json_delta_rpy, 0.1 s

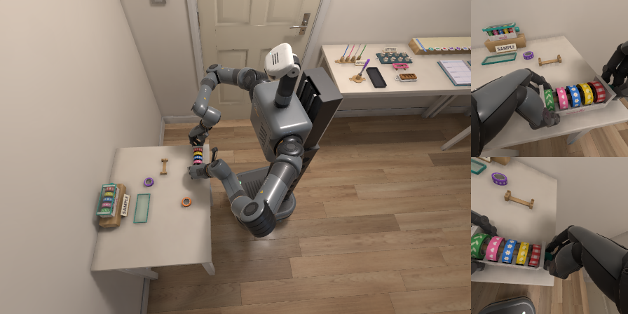R 401 -113 33, -8 24 -97, 84 -51 -20, 1, tips 16 37 122, 25 67 126, 6 41 120, -14 43 56. L 434 14 17, -8 -49 -87, -100 5 6, 28, tips 15 -16 123, 26 -76 125, 6 -45 63, -14 -43 56. Base. Camera 439 606 1105, -16 -48 -86, -96 27 3

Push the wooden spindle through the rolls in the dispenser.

{"right": {"position": {"x": 1.0, "y": 3.3, "z": 0.8}, "grip": 0.00}, "left": {"grip": 0.13}}
